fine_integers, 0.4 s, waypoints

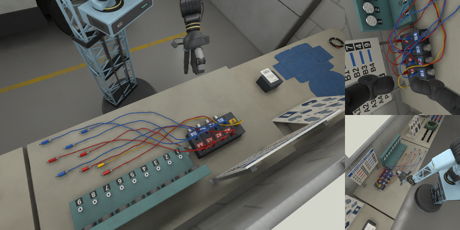R 650 -80 318, 56 -51 -65, -41 51 -75, 22, tips 0 -24 158, 30 125 157, 0 22 160, -30 125 157. Base. Camera 796 -588 907, -19 40 -89, 84 54 6
64984,-7987,31786,-9167,23879,-10434,2246,0,-2426,15788,3035,12500,15665,0,2151,15997,-3034,12456,15689,0,0,0

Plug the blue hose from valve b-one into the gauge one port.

58850,-15368,31529,-3636,25992,-7936,2267,0,-2431,15781,3034,12472,15634,0,2142,16005,-3034,12450,15695,-10,0,-6
